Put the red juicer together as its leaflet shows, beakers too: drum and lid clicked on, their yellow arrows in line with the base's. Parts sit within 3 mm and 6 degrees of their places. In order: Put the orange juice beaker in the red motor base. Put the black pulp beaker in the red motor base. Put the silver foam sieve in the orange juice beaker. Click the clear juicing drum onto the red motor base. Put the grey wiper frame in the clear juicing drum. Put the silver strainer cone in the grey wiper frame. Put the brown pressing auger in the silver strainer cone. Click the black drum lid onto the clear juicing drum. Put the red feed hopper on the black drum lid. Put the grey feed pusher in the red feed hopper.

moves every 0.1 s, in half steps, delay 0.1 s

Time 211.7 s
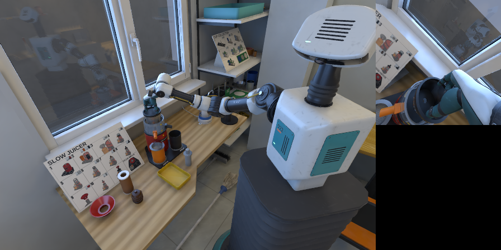C534 R443644504499600502412498548047t516503627i516587628m506543574r490540566l479539560e538626474

Rt499458482
Rt499457482i500547478
Rt499457481
Rt499456481
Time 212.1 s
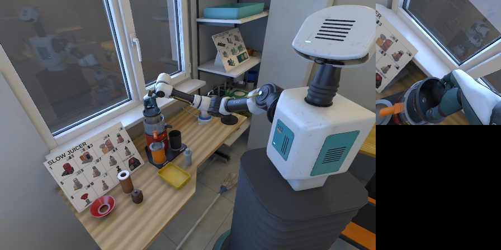C534 R443644504499600502412498548047t517503626i516587628m506543574r490540566l479539560e538626474

Rt499456480
hold
R502496498t499456479
R503506497498500502500
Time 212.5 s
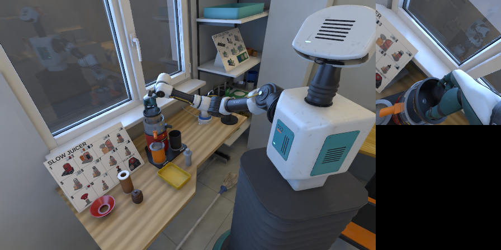C534 R443644504499600502412498548048t517502627i516586628m506543574r490540566l479539560e538626474

R503520497496500501500
R505530497
R503536497
R503544497
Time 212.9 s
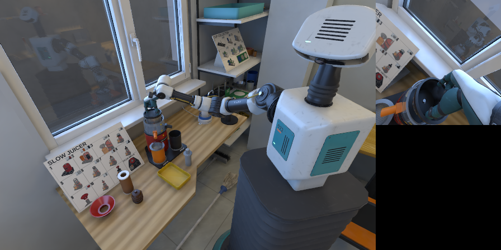C534 R443648504498600500412498548048t517501627i516585628m506543574r490540566l479539560e539627474

R503548497t498457479
R503540497i501549478
R505528497t499458480
R505514497
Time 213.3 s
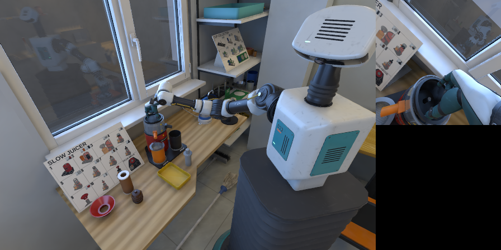C534 R443657504498600500412499548048t516501627i516585628m506543574r490540566l479539560e541630473

hold
hold
hold
hold
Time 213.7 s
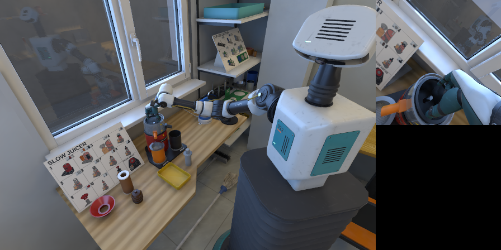C534 R443659504498600500412498548048t516502627i516586628m506543574r490540566l479539560e542631473

Rt498458481
hold
Rt498459481
hold
Rt497459482
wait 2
Rt498459482
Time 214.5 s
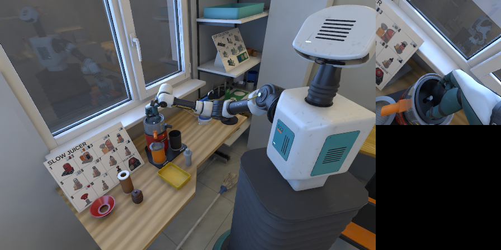C534 R443659504498600500412498548047t516502627i516586628m506543574r490540566l479539560e542631473

hold
Rt499458482
Rt499458481i502548478
hold
Rt499457481
Ri501548478
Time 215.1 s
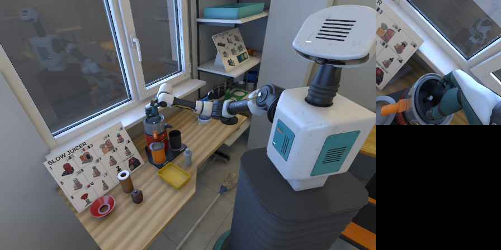C534 R443659504498600500412498548047t516502627i516586628m506543574r490540566l479539560e541631473

hold
Rt498475492i499530490
R500498498t498498498i499507497
Rt498501498i499503497
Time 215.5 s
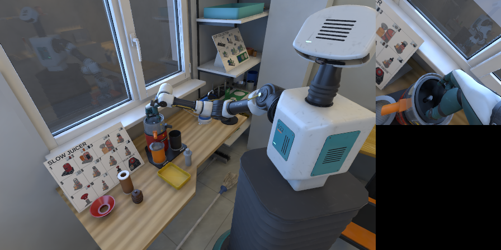C534 R443659504499600500412499548047t516503626i516587628m506543574r490540566l479539560e541631473

Rt499502498i500501497
R500496498t500504499i500494499
Rt500507500i500495500
Rt500503500i500495500
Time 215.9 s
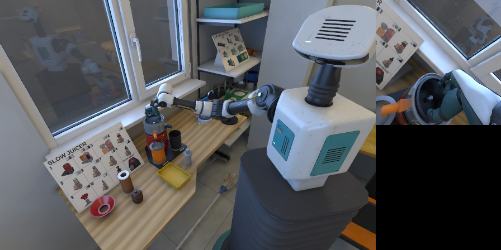C534 R443659504499600500412499548043t515507625i515586625m506543574r490540566l479539560e541631473

Rt500503500
Rt500502500
Rt500505500i500493500
R502482498t500502500i500499500
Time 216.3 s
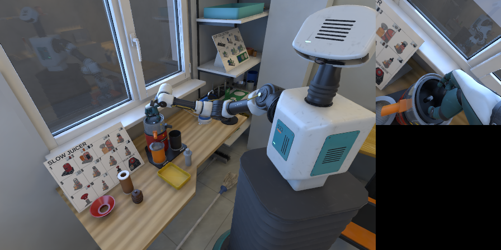C534 R443659504498600500412499548035t515512625i515581625m506543574r490540566l479539560e541631473

R502452498t500509499i500491499m500500499r500500499l500500499
R501430488500494502500t500502500i500497500m500501500r499500500l501500500
R496426462502486500500t500509500i500496500
R491446439502476498500t500503500i500497500m500500501r500500501
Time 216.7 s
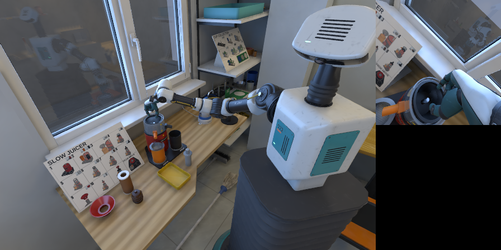C534 R443651503498600500411498546026t515518624i515574625m506544574r490540566l479539559e541629474

R486472425502468498500t500504500i500496500
R485496421500462500500t500504500i500496500
R485508413498458500500t500506499i500495499m500500499r500500499
R485512404498458500500t501519495i502482495m500500497r500500497l500500498
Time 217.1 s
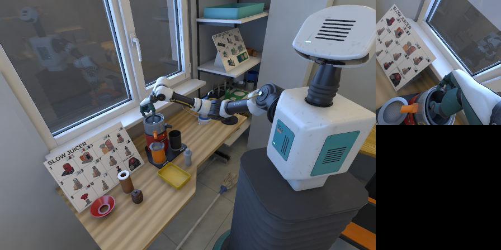C534 R440646489498600501403498526017t515524624i516569625m506544574r490540566l479539560e538630471

R483514394500460500500t500504499i500497500m500500499r500500499l499500500
R480518387500460500500t501510497i501491498m500500499r500500499l500500499
R481524383500460500500t499490503i498509503m500500502r500500502l500500501
R481528385500458500500
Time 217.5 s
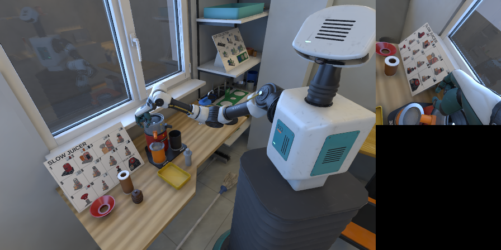C534 R436650469499600500400499499000t516536622i517559623m506543573r490540565l478539559e534635463

R484534390500460500500
R485540392500460500500i500503500
R487544393500460500500
R489548395500458500500
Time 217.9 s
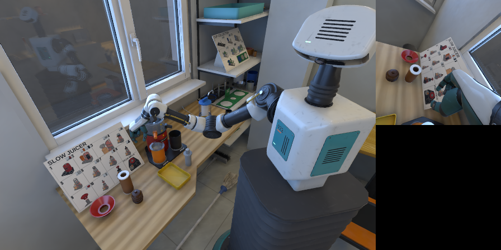C534 R433658447499600500404499472015t515525625i515568625m506544574r490540566l478539559e529641450

R490554397500458500500
R489558401500460500500
R491560404500460500500
R493560410500460500500
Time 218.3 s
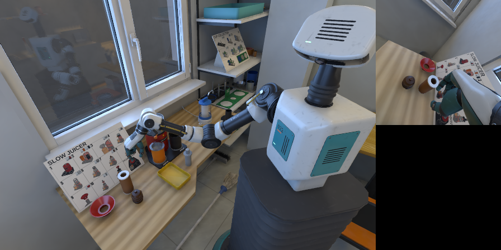C534 R430669428500600500415500447015t515525625i515568625m506544574r490540566l478539559e525645436

R494558419500460500500
R494554425500462500500
R495552429500464500500
R498556438500470500500
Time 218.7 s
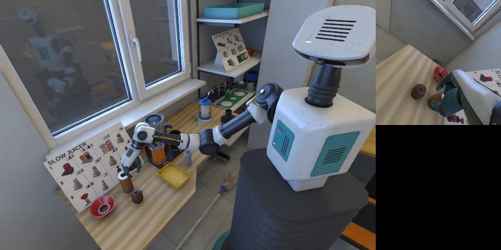C534 R429681412500600500433500426015t515525625i515568625m506544574r490540566l478539559e522644425

R498560452500476500500
R501552469500484500500
R502528484
R501506496500498502500
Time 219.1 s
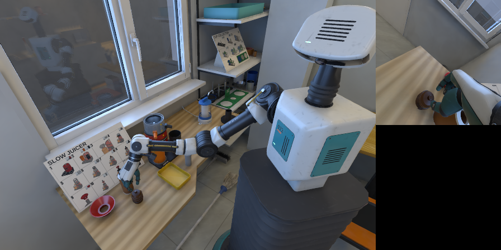C534 R428692404501600500444500417015t515525625i515568625m506544574r490540566l478539560e518641418

R502496498
hold
R504498499t501504500i500496500
R502510498t501507499m500500499r500500499
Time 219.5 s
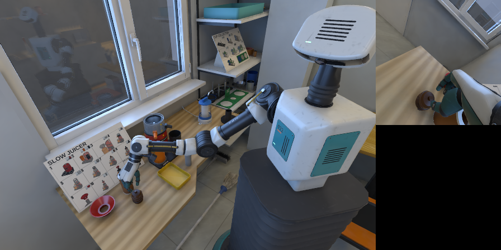C534 R428693404500600500445500417015t515525625i515568625m506544574r490540566l478539559e518641418

R502524498t500503500m499500500r499500500
R502534498t500504499i500497499m499500500r500500499
R502534498t500499500i500499500m500500501r500500501
R502522498t500499500r500500501
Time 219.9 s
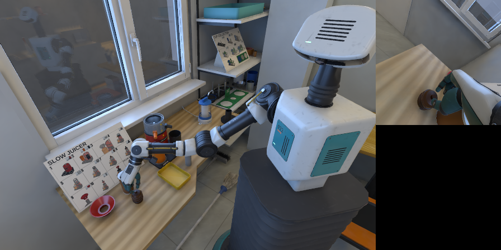C534 R428697404500600500445500417008t515530624i516564625m506543574r490540566l478539559e518641418

hold
R502498498
Rt500504500i500496500r500500499
Rt500505500i500495500
Rt500505500i500495500
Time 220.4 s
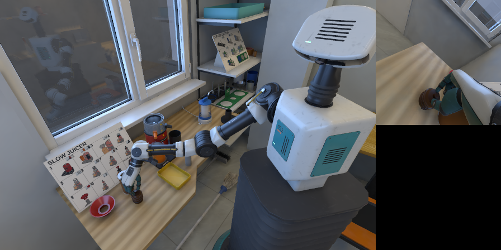C534 R428700404500600500445500417008t515530624i516563625m506543575r490540566l478539560e517641418

Rt500504500i501495500
Rt500501500i500499500
Rt500505498i501495498m500500499
Rt500509497i501491497m500500497r500500497l501500497
Rt501512496i502489496
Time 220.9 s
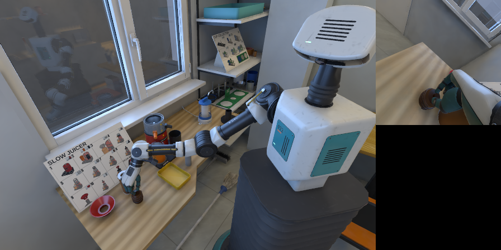C534 R428700404500600500445500417002t515534624i516559625m506544574r490540566l478539559e517641418

Rm500500497r500500497
Ri502489496m500500497r500500497l501501497
Rt501510497i501491497m500500497
Rt501506498i500495498m500500497r500500497l500501498
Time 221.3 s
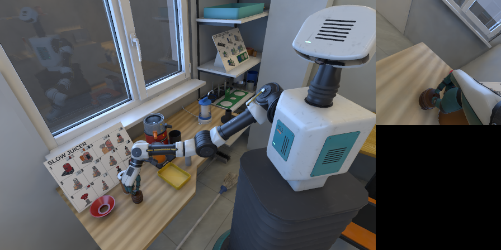C534 R428700404500600500445500417001t515535624i516558625m506544570r490540561l479540555e517641418

Rt501505499i500496499m500500497r500501498l500501498
Rm500500497
R502488498r500502499
R502474498l500500501
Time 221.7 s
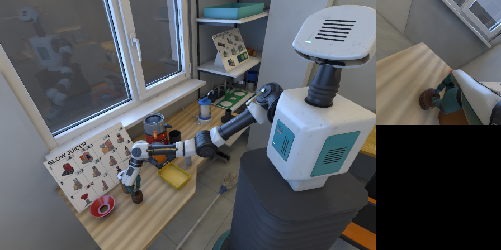C534 R428700404500600500445500417002t515534624i516559626m506544566r490541559l479541553e517641418

R502462498
R502456498
R502462498i501494498m500500501r500500501
R502476498t500507498i501493498r499500500
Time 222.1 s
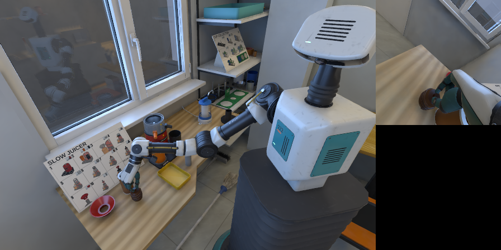C534 R428694404500600500445500417002t515534624i516559626m506544566r490542559l478541554e518641418

Rt500508497i501492497m500500499r500500499l500500499
Rt501509497i502491497m500501498r500501498l500501498
Rt501510497i502490497m500500497r500501498
R504492501t501511497i502489497m500501498r500501498l500501498
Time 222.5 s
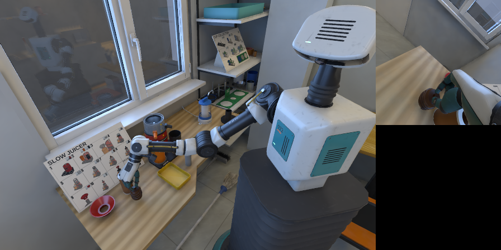C534 R428693404500600500445500417002t515535624i516558625m507545565r490542558l478541552e518641418

R511472517i501489496
R519446535m500500499
R527422555500506500500m500500499
R531410564500510500500
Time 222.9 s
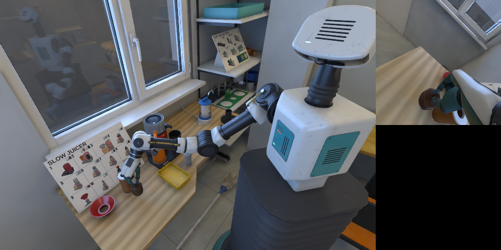C534 R430687408500600500444500417002t515535624i516558625m507545563r490543556l478542551e519643421

R534406569500514500500
R534406569500514500500
R534406569500512500500
R532406569498510500500
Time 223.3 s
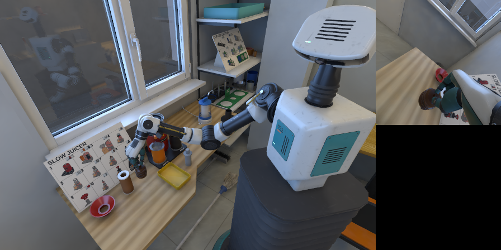C534 R436670422499600500437500422002t515535624i516558625m507545563r490543556l478542551e524645433

R531408571498510500500
R530410574498512500500
R530412578500512500500
R527416582500512500500
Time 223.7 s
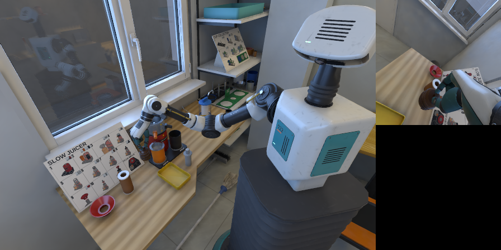C534 R441653436499600499432499427002t515535624i516558625m507545563r490543556l478542551e527640449

R525422588500512500500
R522426593500514500500
R517436598498512500500
R512444603498512500500
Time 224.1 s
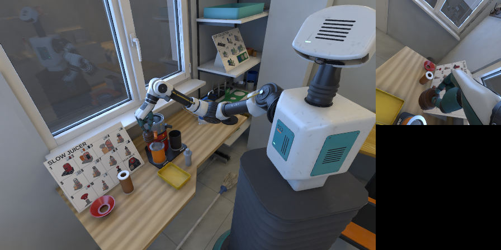C534 R446638454499600499426499433002t515535624i516558625m507545563r490543556l478542551e532630466

R506458608500512500500
R501470613500512500500
R497484614500512500500
R493492615500512502500
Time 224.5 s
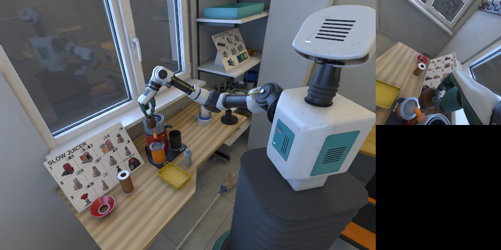C534 R446632475499600498421498439002t515535624i516558625m507545563r490543556l478542551e534619475

R491496615502514502500
R491502613502514500500
R495518585502510500500
R496540552
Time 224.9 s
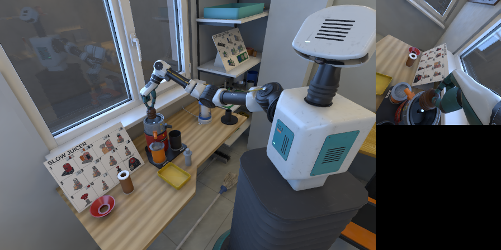C534 R444632498498600498415497447002t515535624i516558625m507545563r490543556l478542551e529611475

R501554525504502501500
R503556507
R504538499
R505514497
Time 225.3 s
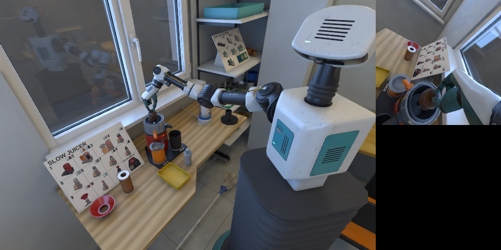C534 R443642503498600499415498448002t515535624i516558625m507545563r490543556l478542551e526610473

hold
hold
hold
R503496497
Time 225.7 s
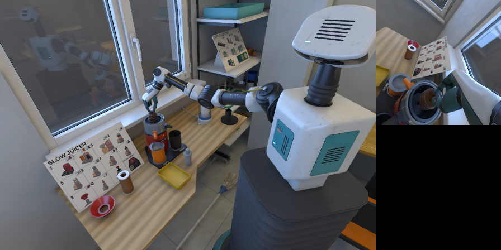C534 R443644503498600499415498448002t515535624i516558625m507545563r490543556l478542551e527611473

R503502497
R505512495
R505524495
R507530495
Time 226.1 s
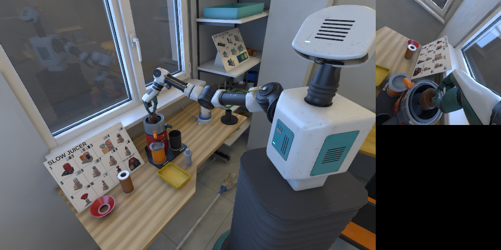C534 R443646503498600499415498448002t515535624i516558625m507545563r490543556l478542551e527611473

R505534497
R505542497
R503542497
R505534495
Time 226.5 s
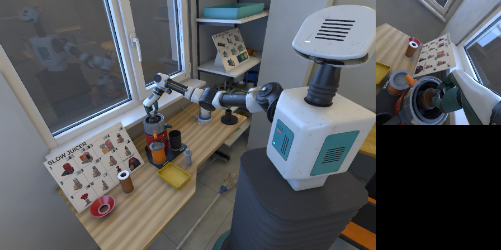C534 R443654503498600499415498448002t515535624i516558625m507545563r490543556l478542551e528614473

R505518495
R505506497
hold
hold
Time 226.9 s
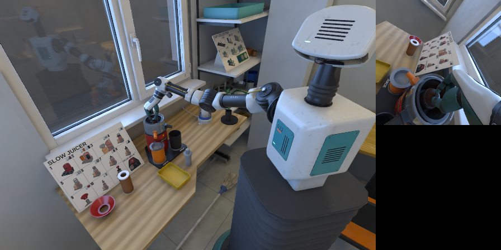C534 R443658503498600499415498448002t515535624i516558625m507545563r490543556l478542551e528616472

Rt501509497i501492497
Rt500504499i500497499
R505494497t500499500i500501500
Rt500497500i500503500
Rt500495500i500504500
Rt500491500i499509500m500500502r500500503l500500502
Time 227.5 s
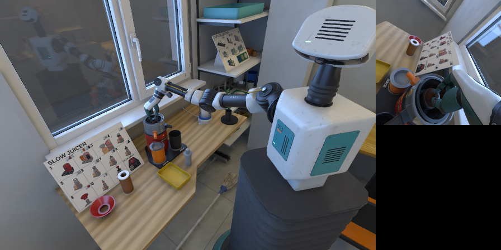C534 R443658503498600499415498448005t516533624i516560625m507545563r490543556l478542551e528615472

Rt500494500m500499507r500500504l501498505
Rm500499505r500499503l501497504
R505496495i500501500m500499507r500498506l501498504
Rm500500505l500500503
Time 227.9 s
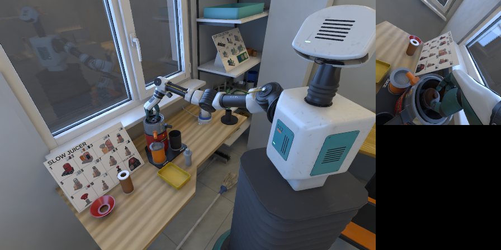C534 R443658503498600499415498448015t515526624i515568625m507544567r490543559l478541554e528615472

R507496495m500500505r500500502l500500503
Rr500500502
hold
Rl501500501
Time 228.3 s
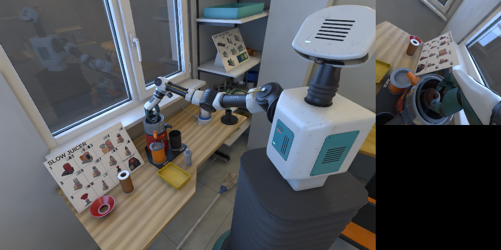C534 R443658503498600499415498448016t515525624i515569625m507544573r490541564l478539558e529616473

Rr500499501
R503478497
R503448497
R515432499
R536440506
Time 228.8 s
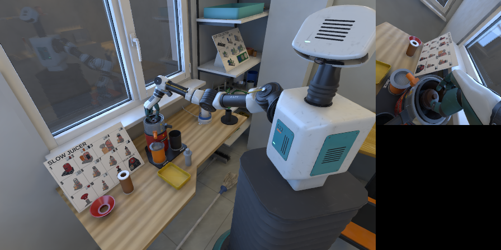C534 R443655503498600499415498448016t515525624i515569625m507544574r490540566l479539560e528615473

R543462508500500498500
hold
hold
hold
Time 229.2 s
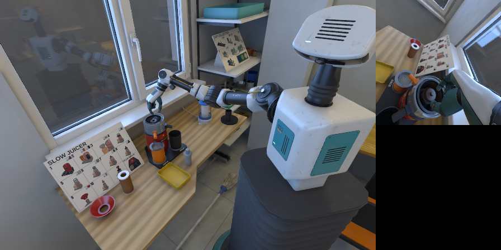C534 R449647505499600500415499448016t515525624i515569625m507544574r490540566l479539560e535614479

hold
hold
hold
Rt500499500i500502500m499500501
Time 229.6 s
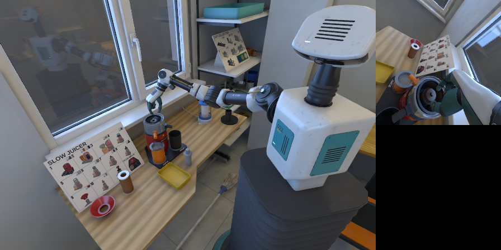C534 R449647504499600499415499448016t515525624i515569625m507544574r490540566l479539560e535614478

Rt499491502i500511502m499501511
R505496497t499478502i501523502m498513533
Rt500469499i504529499m498541546
Rt501473497i507523497m500553536
Ri507513497m502546515
